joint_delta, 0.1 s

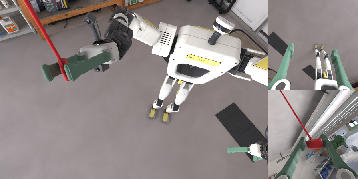R joints -24 138 62 68 -10 -30 137, 705 -482 1973, 84 -18 52, 6 -91 -42, 48. L joints 142 13 -136 62 -83 52 124, 597 292 1382, 0 0 -100, 0 -100 0, 124. Torso joints 584. Camera 833 -311 2251, -44 -6 -90, -28 96 7

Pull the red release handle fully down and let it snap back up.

R504494501529474462509540 L505498501500498501500500 T499
